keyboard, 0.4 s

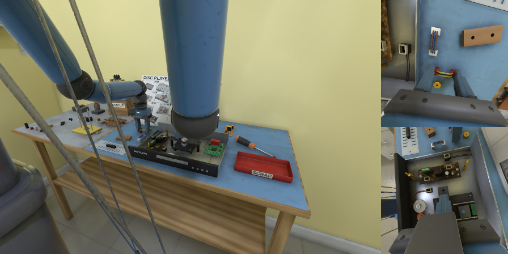R -54 368 689, -51 84 20, 35 -1 94, 0. L -248 414 834, 0 100 0, -94 0 35, 47. Base. Camera 436, 0 43 90, 100 -1 0

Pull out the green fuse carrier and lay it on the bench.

L> r2 z15
